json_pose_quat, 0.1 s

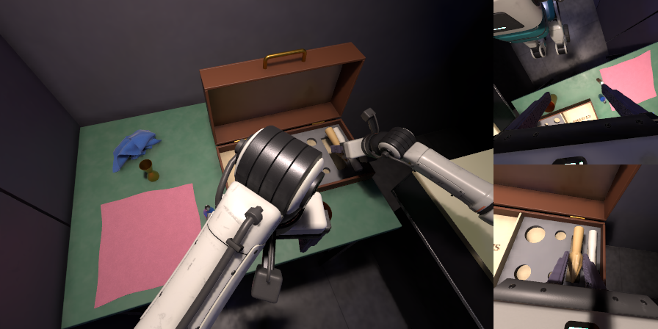R 738 -46 895, 55 13 -82, 23 -97 0, 34. L 363 250 1139, 0 0 -100, 0 100 0, 128. Base. Camera 253 280 1584, 53 -1 -85, -3 -100 -1
{"right": {"position": [0.738, -0.046, 0.895], "rotation": [0.036, -0.948, -0.113, -0.295], "gripper": 0.034}, "left": {"position": [0.363, 0.250, 1.139], "rotation": [0.000, 0.000, 1.000, 0.000], "gripper": 0.128}, "base": [0.000, 0.000, 0.000]}

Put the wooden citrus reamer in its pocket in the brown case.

{"right": {"position": [0.737, -0.046, 0.896], "rotation": [0.036, -0.947, -0.112, -0.297], "gripper": 0.001}}
